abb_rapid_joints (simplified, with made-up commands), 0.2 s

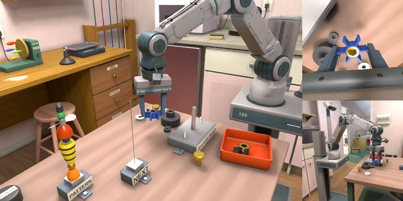R joints 30 38 5 76 -4 65 -70, 596 -273 1035, 1 -2 -100, 71 -70 2, 56. Torso joints 538. Base. Camera 1187 113 1395, -76 -50 -41, -54 84 -3
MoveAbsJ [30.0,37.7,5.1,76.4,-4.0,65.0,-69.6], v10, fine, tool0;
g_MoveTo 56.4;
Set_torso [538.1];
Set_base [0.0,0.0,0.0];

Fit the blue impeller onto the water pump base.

MoveAbsJ [26.8,32.2,4.5,80.4,-3.2,66.6,-62.6], v300, fine, tool0;
g_MoveTo 46.4;
Set_base [-0.2,0.0,0.0];
